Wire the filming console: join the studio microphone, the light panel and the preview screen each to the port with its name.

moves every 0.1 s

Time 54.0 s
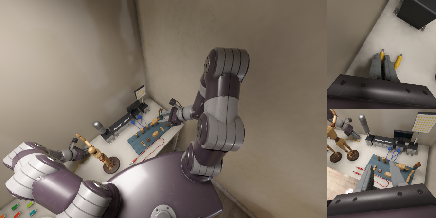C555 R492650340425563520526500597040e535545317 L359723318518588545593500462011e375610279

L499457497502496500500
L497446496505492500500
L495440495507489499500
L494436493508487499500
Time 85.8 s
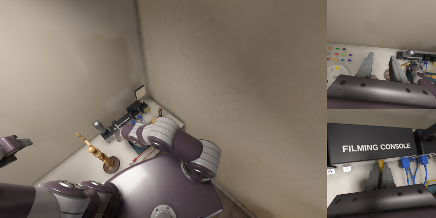C554 R421720359486580559562461568011e471623306 L362610287461582543574500567040e441527245

R501498499
hold
hold
hold
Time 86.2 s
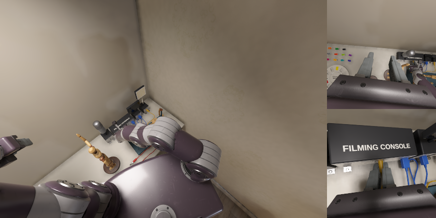C555 R422720359485579559562461568011e473623304 L363611287461582543574500567040e442527245

R500499500500500500511
hold
hold
hold
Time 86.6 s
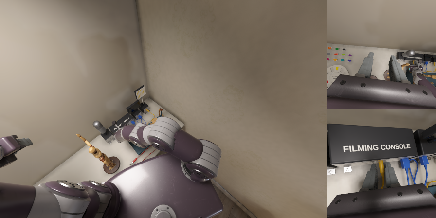C555 R421720359485579559562461568022e473623304 L363611287461582543574500567040e442527245

R501497499
R501490495
R502481489502499500504
R511474483507496499500
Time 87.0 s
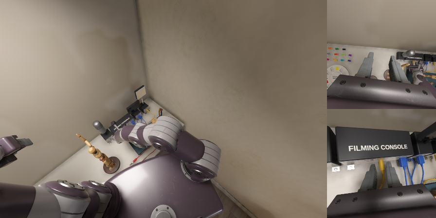C555 R422714356484578561561459568026e473619303 L363611287462582542574500567040e442527245

R520470478512493498504
R525471470514488498500e525476473 Le500500501
R524475465512482499500e524474476 Le500500499
R514487462505476500500e518474485 Le501500500
